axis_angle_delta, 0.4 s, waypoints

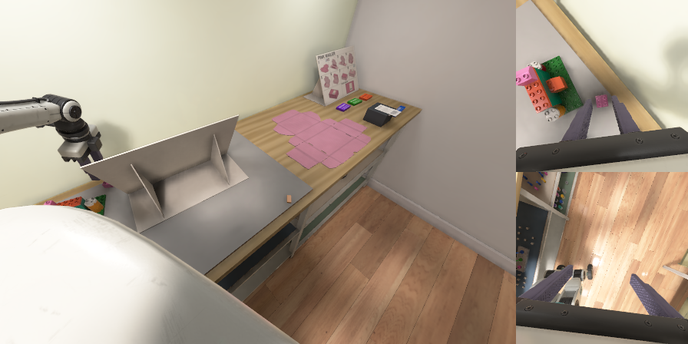R 331 -361 306, 0 0 -100, -16 -99 0, 128. L 252 780 86, -9 24 -97, 79 61 8, 44. Base. Head 30 46. Camera 140 40 564, 60 35 -72, 50 -87 0

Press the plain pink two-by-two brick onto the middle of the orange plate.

right position: 0.0 0.0 0.0
left position: 0.0 0.0 -2.6; rotation: 0.39 -0.92 0.09 0.3; gripper: 4.4
head: -0.1 0.0
